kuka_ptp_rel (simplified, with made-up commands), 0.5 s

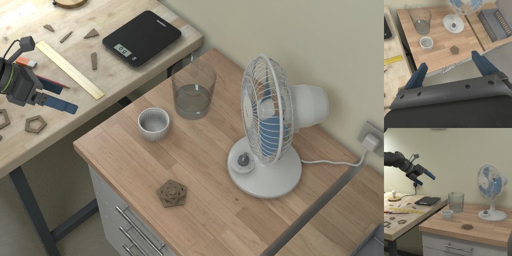R joints 56 -10 108 -39 45 -158, 179 -411 303, -1 -77 -63, -85 -32 41, 110. Camera -583 -544 1202, 58 -12 -81, -17 -99 3

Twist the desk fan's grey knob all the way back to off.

PTP_REL {A1 14.56, A2 7.97, A3 -1.64, A4 -4.96, A5 -7.85, A6 9.21}
